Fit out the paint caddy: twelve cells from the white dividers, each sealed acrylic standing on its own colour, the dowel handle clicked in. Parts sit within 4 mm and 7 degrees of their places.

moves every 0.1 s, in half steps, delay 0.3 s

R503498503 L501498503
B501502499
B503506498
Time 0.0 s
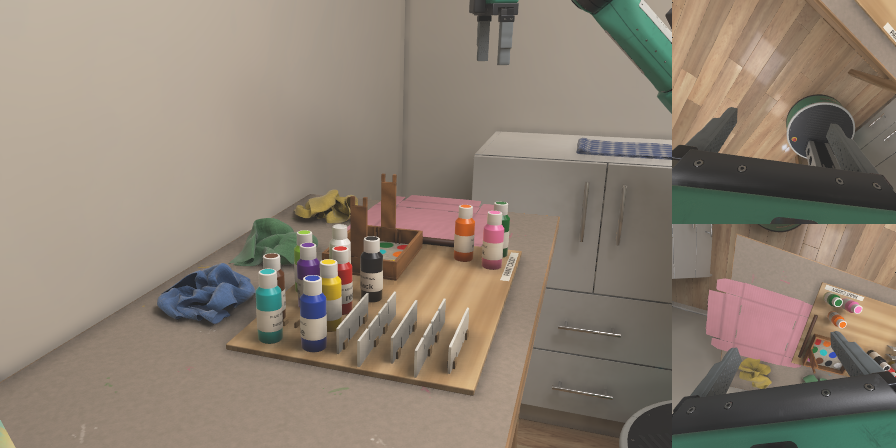C518 R575523561500600500510500400110e643486624 L619542444500600501491499600110e703508409

L502498501 B506511495
B509517492
B511524490
B514529488
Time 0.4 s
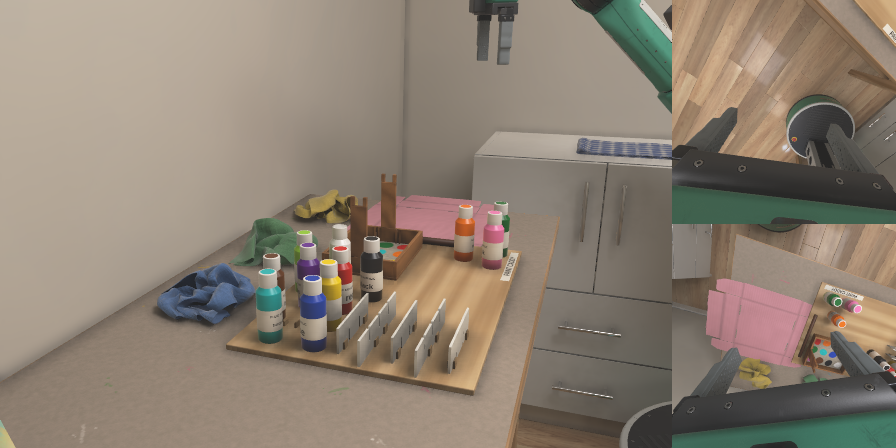C518 R575523561500600500509500400110e643485623 L618541443500600501491499600110e702508408

R502498499 B517534485
B520538483
B522543481
B524547480
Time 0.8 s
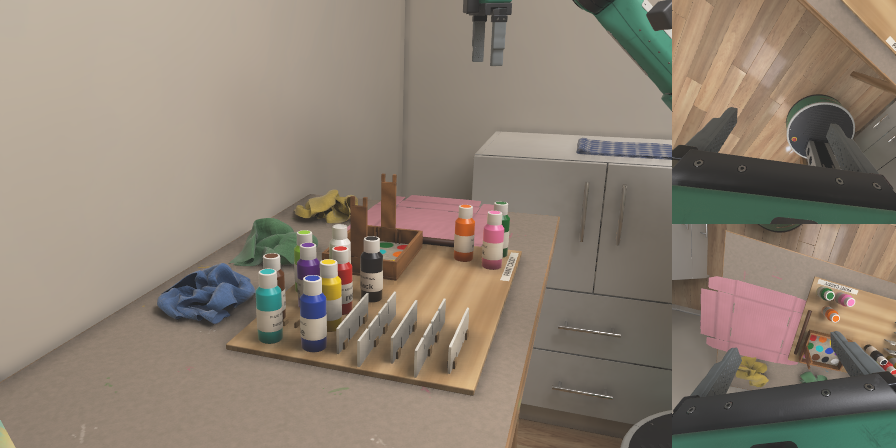C518 R570523554500600500506500400110e641486616 L610542435501600501494499600110e694508399

B526551478
B528554476
B529557475
B530560474
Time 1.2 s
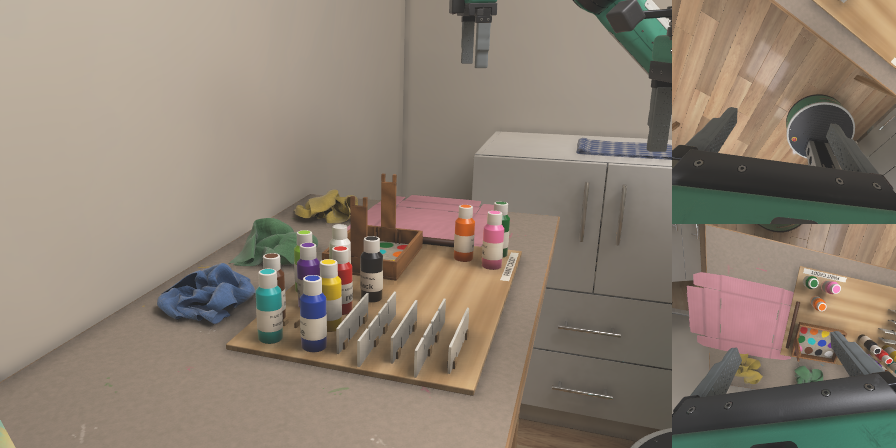C518 R562523544500600500500500400110e636486602 L594542423501600501500499600110e677508382

B532562473
B533562473
B533563473
B533564472
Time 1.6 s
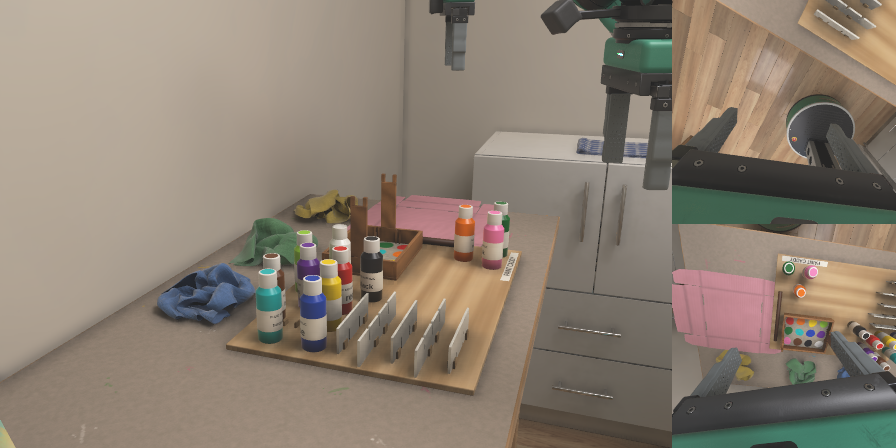C518 R550523531500600500492500400110e629486583 L573542408501600501508499600110e653508361

B533564471
B532563472
B532563473
B532561474
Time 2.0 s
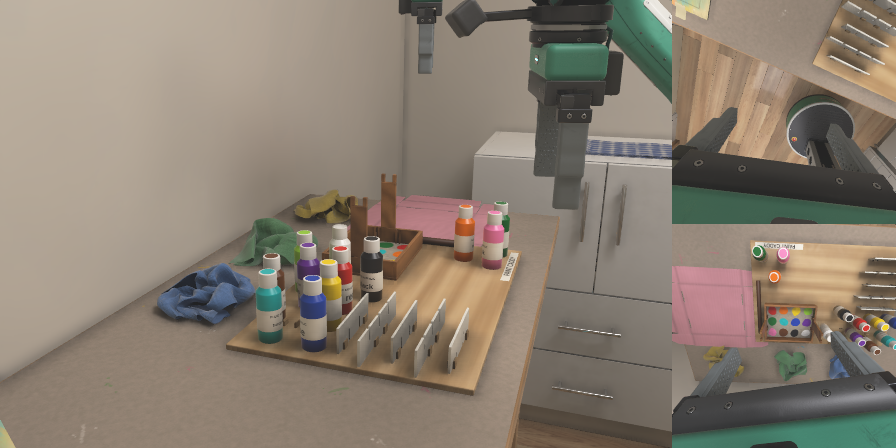C518 R536523518500600500483500401110e620486564 L549542393501600501517499599110e624508340

B530558475
B528555476
B527552477
B525548479
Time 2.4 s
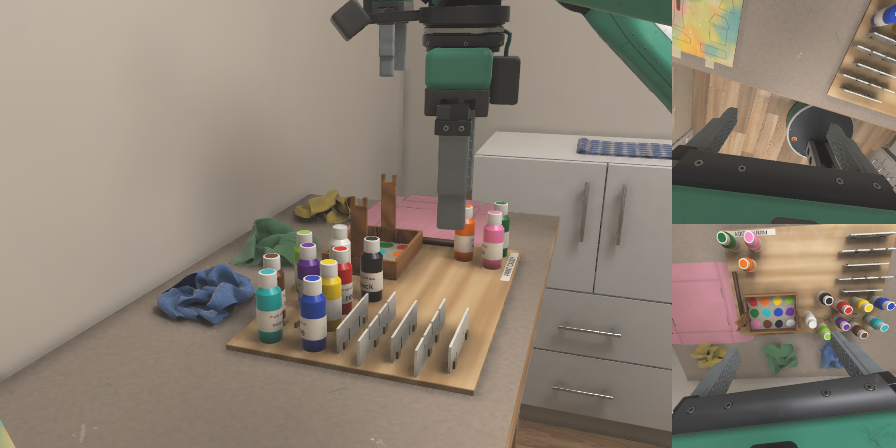C518 R522523506500600500475500403110e609486545 L524542381501600501525499597110e595508321

B522544480
B520540482
B518536485
B516531487
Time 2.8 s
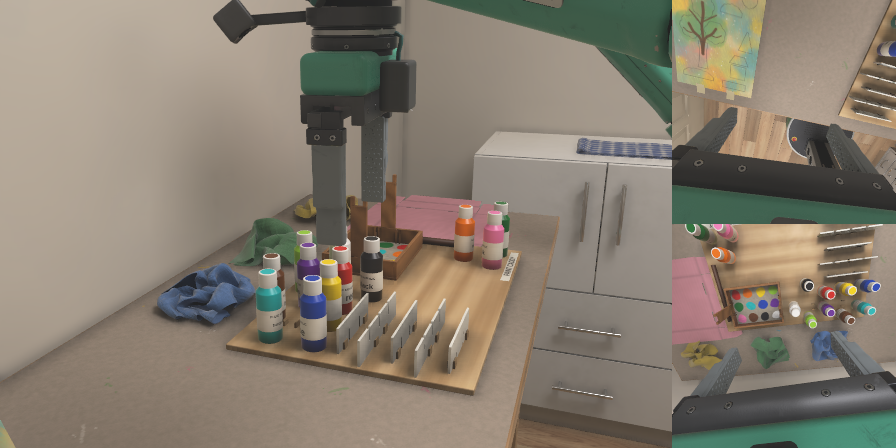C518 R509523498500600500469500405110e598485530 L503542373501600501531499595110e569508308

B513525489
B510520491
B507514494
B504508496
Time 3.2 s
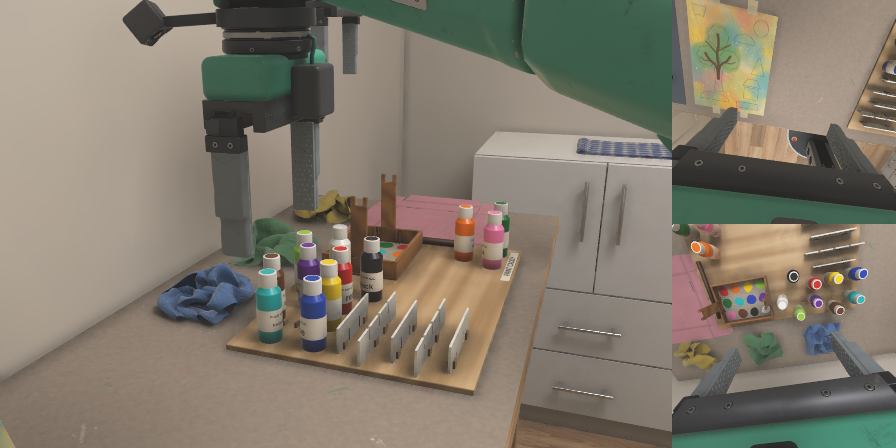C518 R501523493500600500465500407110e591485520 L488542368501600501536499593110e550508300

hold
hold
hold
hold
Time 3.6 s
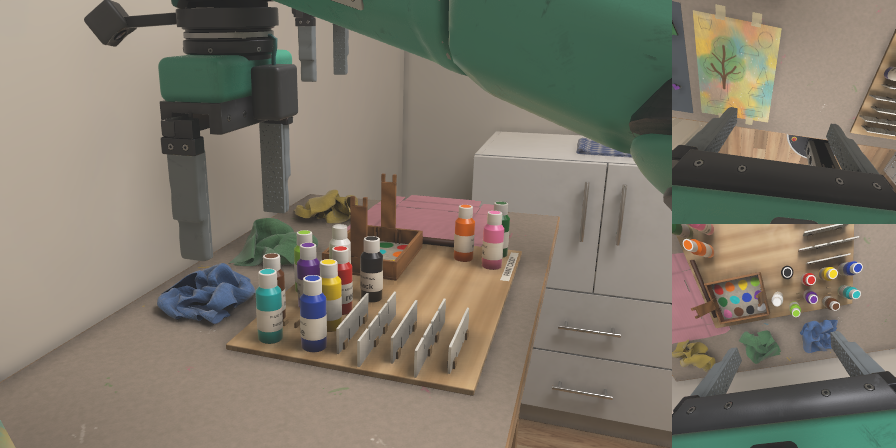C518 R497523491500600500463500407110e587485516 L483542366501600501537499593110e542508297

hold
E496502
E476512
E446526
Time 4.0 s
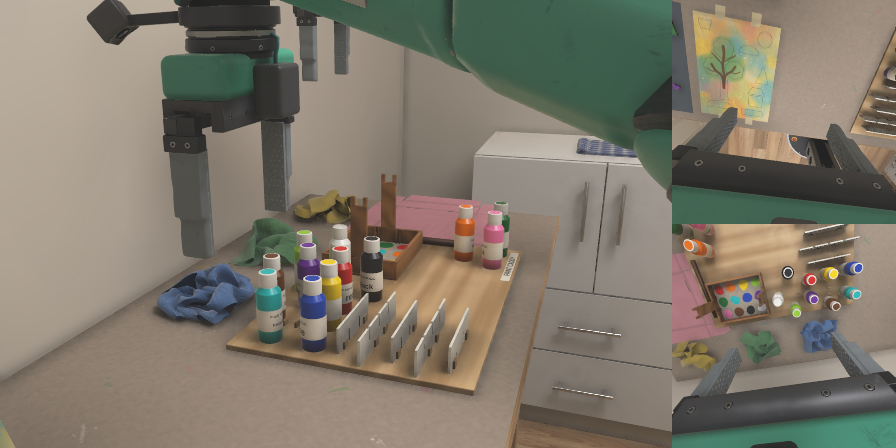C518 R498523491500600500463500407110e587486516 L483542367501600501537499593110e542508297

E418540
E406546
E416542
E444528
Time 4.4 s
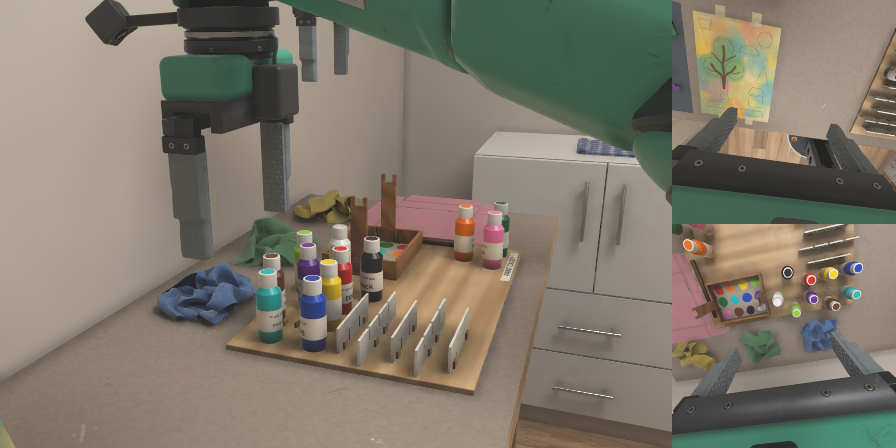C518 R498523491500600500463500407110e587486516 L483542367501600501537499593110e542508297

hold
hold
hold
hold
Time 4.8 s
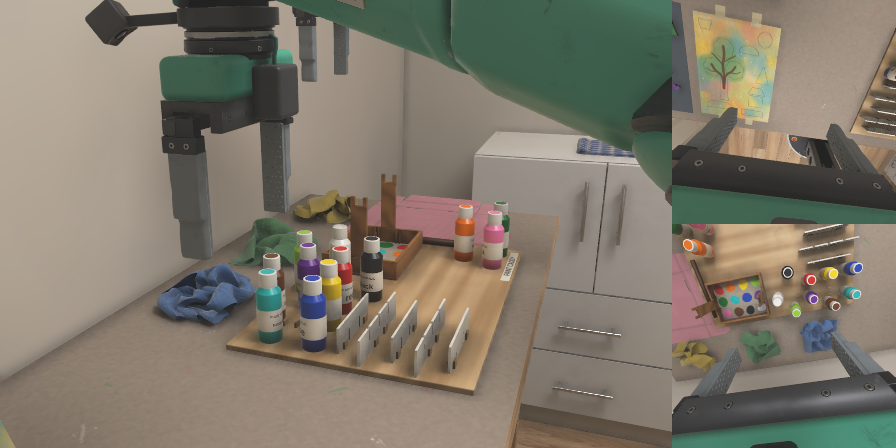C518 R498523491500600500463500407110e587486516 L483542367501600501537499593110e542508297

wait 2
R509498485500508500460
R513500467500516500460
R520502447500524500460
R524504430500532500460
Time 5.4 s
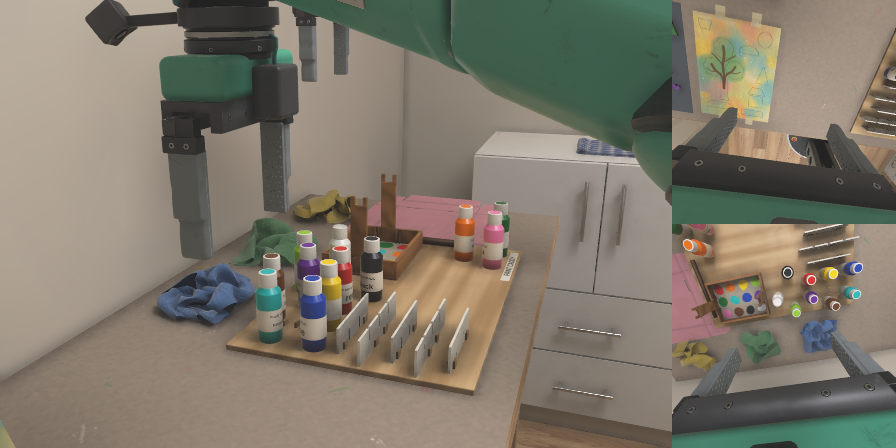C518 R498523491500600500463500407110e587486516 L483542367501600501537499593110e542508297

R526510422500536500460e507478464
R526516422498538501460e508478461
R526522426498538501480e506482465
R526528429500536500500e503486465
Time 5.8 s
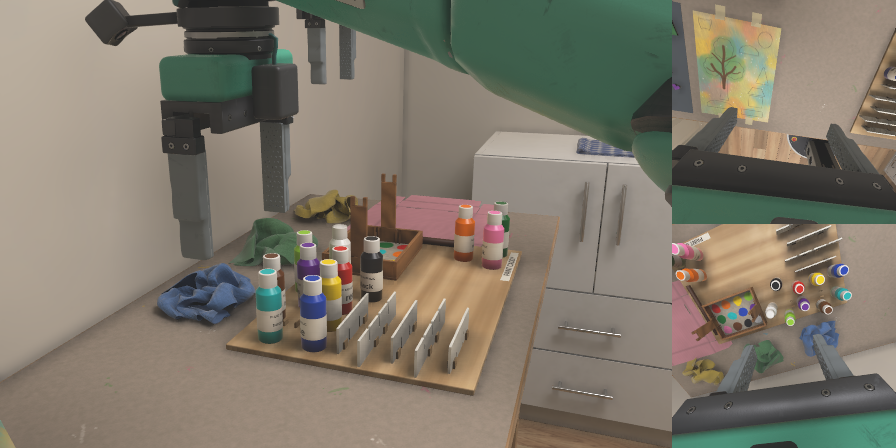C518 R501524480500600501447501415060e589482512 L483542367501600501537499593110e542508297

R523536432500536500500e499488463
R521544436500538500500
R519552442498538501500e488502481
R518558448498536501500e484508489
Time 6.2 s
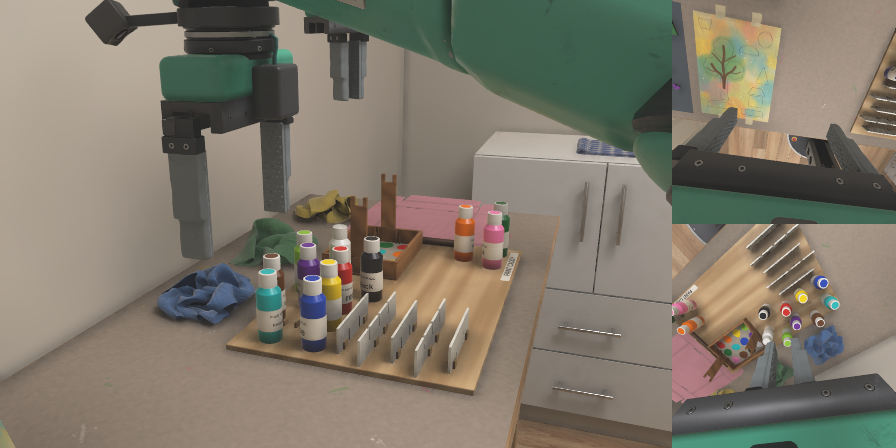C518 R506529464500600501425500434018e591477504 L483542367501600501537499593110e542508297

R517564457499536498500e485506481
R515568463500536500500e486502473
R512574470500538500500e486504473
R512576476498538501500
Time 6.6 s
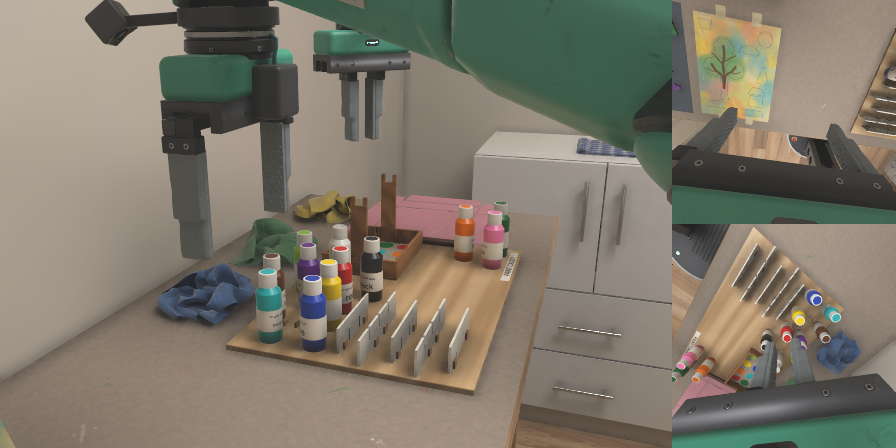C518 R510541450500600501410500457018e590477499 L483542367501600501537499593110e542508297

R508578484498536501500e475518491
R506578488500536500500e469524496
R504580495500536500500e470520488
R503578498500536500500e471522492
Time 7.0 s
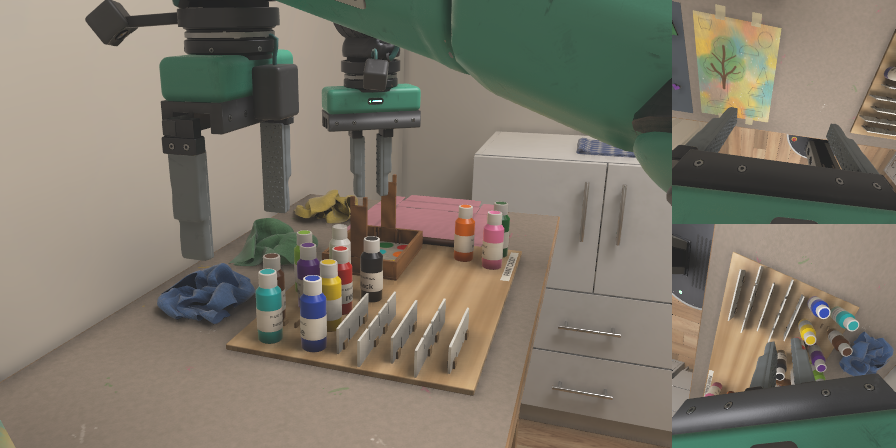C518 R512557443500600501401500485018e588477493 L483542366501600501537499593110e542508297

R504580499500538500500e466530499
R503578500498536501500e465534504
R501566502498530501500e466534509
R504550502500524500500e470530510
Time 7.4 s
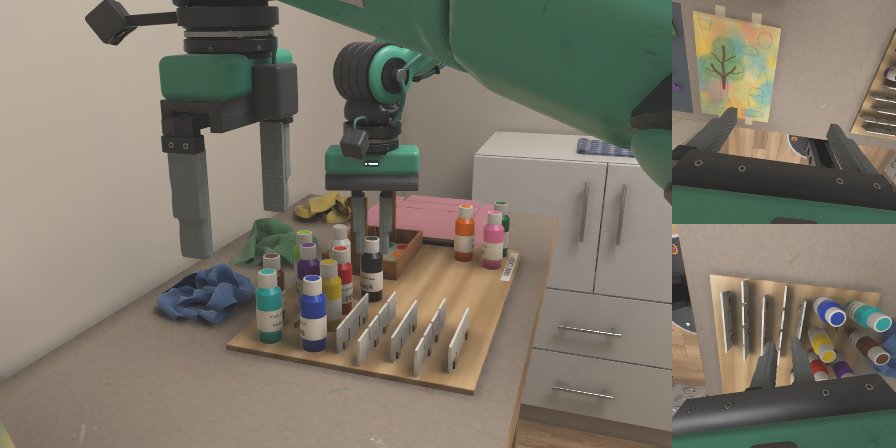C518 R512575441500600500401500513018e582481492 L483542367501600501537499593110e542508297

R503526500501514502500e482520506
R503506500e493508501
hold
hold
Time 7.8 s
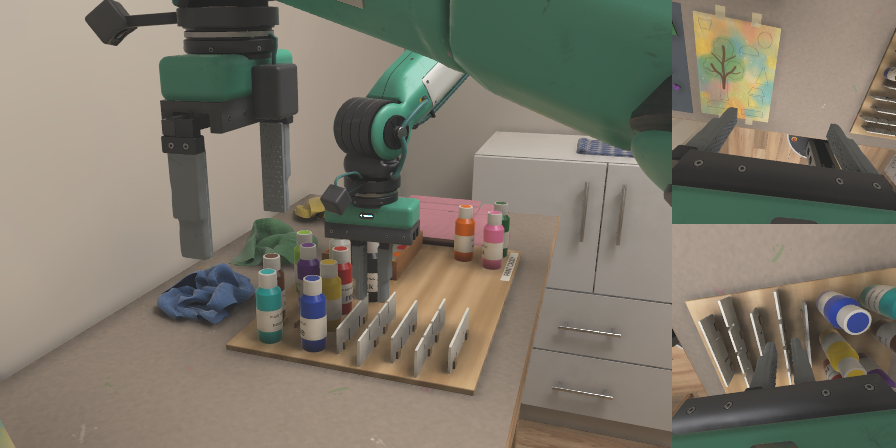C518 R512590441500600500407500536018e575488493 L483542367501600501537499593110e542508297

hold
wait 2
R504498502
hold
hold
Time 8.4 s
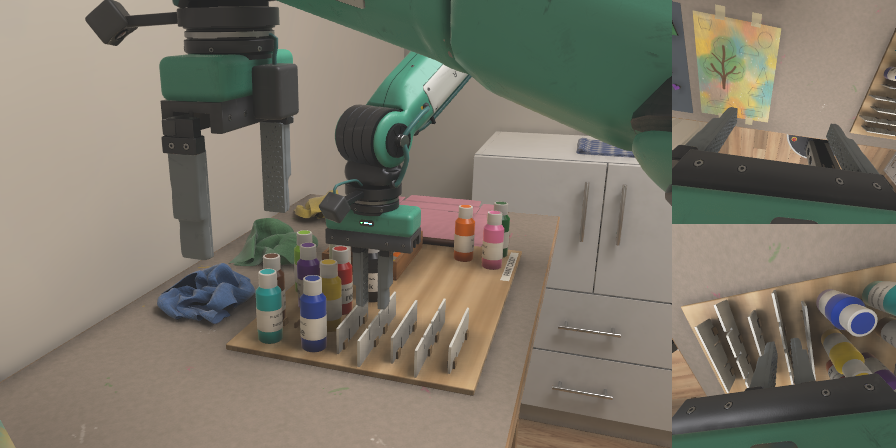C518 R512591441500600500407500537018e575488493 L483542367501600501537499593110e542508297

hold
R502522499
R503546498499498498500
R503546498e472532506
R502532499e478530514
R503516500e487520513
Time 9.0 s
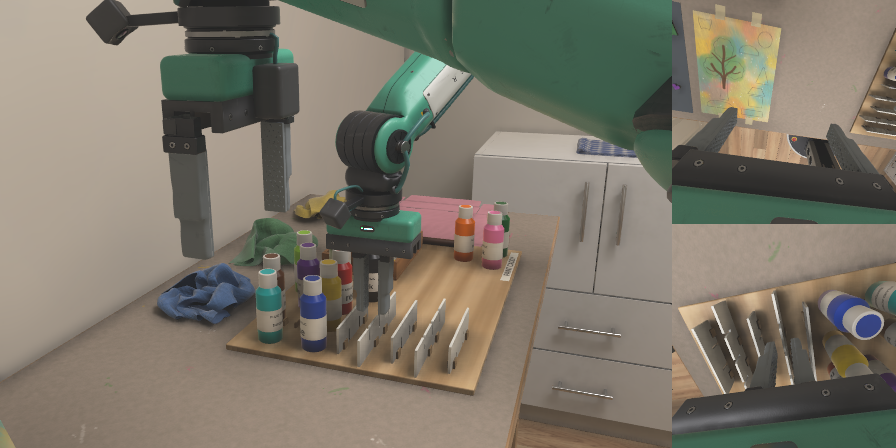C518 R513595441500600500407500537018e574489493 L483542367501600501537499593110e542508297

hold
hold
hold
R501498502500500500482
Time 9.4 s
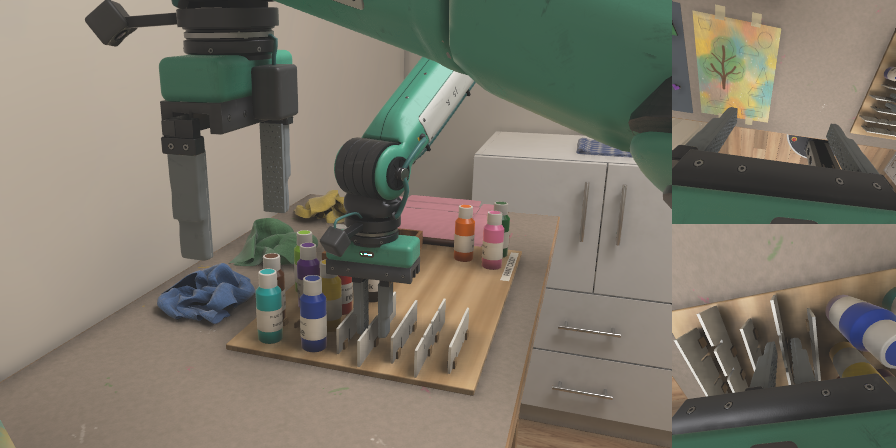C518 R513601441501600500407501536018e570495495 L483542367501600501537499593110e542508297

hold
hold
hold
R503494500
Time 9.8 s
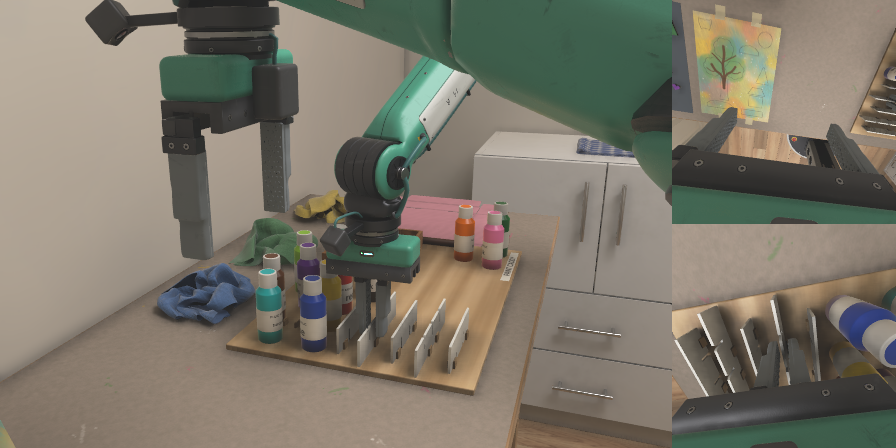C518 R513601441501600500407501536003e570495495 L483542367501600501537499593110e542508297

R503474500
R502450506
R503424518
R503406533503500500500
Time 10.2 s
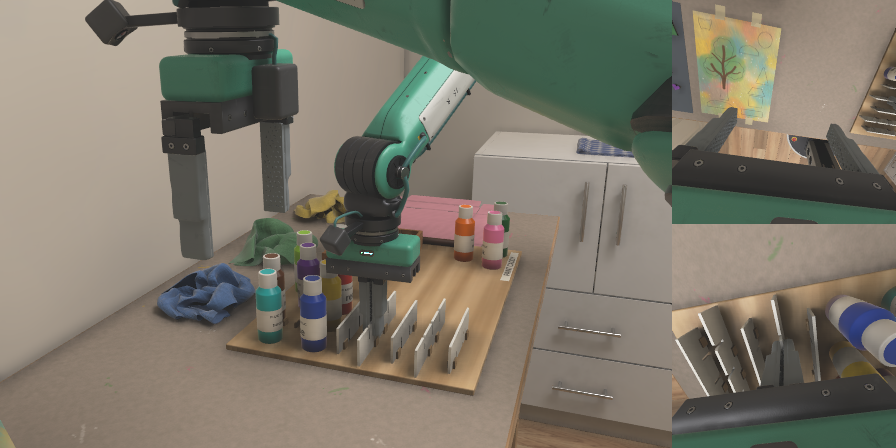C518 R513600441501600500407501536002e570495495 L483542367501600501537499593110e542508297

R502406554e541468534
R501416573502500499500e542476544
R500432588502500499500e538486552
R499444600e536492556
